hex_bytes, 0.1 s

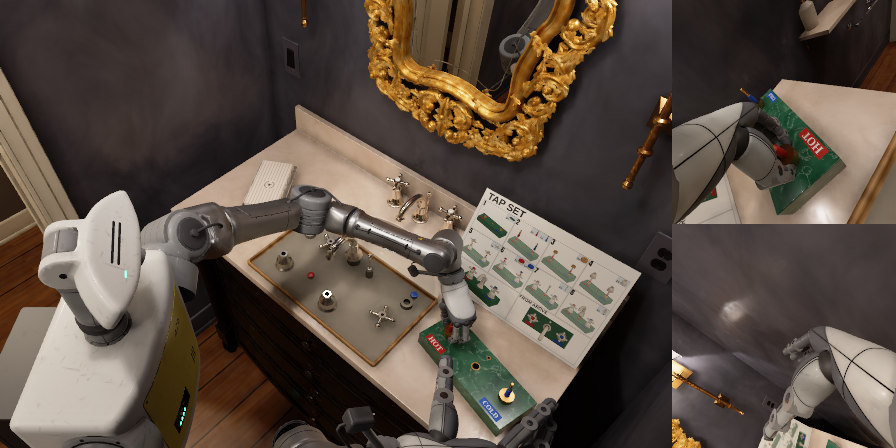R 181 600 288, 51 13 85, 86 3 -51, 104, tips 9 -10 133, 25 112 135, 7 113 135, -11 113 131. L 284 1218 738, 1 100 1, -38 -1 93, 27, tips 15 -30 134, 26 -73 135, 7 -74 135, -11 -44 65. Base. Camera 1288, 0 74 67, 100 1 0

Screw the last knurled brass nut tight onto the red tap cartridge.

8008008008008008000008008008008008008008008008008008008007FA80480381E802A9DE128008008007FF816804800800800800800800800800800
